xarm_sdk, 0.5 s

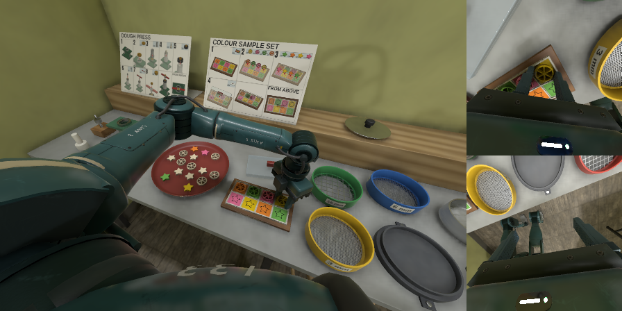R 316 -271 221, 0 0 -100, 0 -100 0, 110. L 443 55 32, 0 1 -100, -61 -80 -1, 40. Base. Head 30 42. Camera 102 41 486, 65 37 -67, 49 -87 0
right.set_servo_cartesian([316.0, -270.7, 221.2, -179.9, 0.0, 0.0])
right.set_gripper_position(850)
left.set_servo_cartesian([442.8, 55.5, 31.9, -179.5, 0.4, -37.3])
left.set_gripper_position(312)
base.move(0.0, 0.0, 0.0)
head.move(29.7, 42.0)

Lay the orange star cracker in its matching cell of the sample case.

left.set_servo_cartesian([457.1, 135.3, 65.6, -179.4, 0.4, -28.8])
base.move(-0.1, 0.2, 0.0)
head.move(29.6, 42.0)
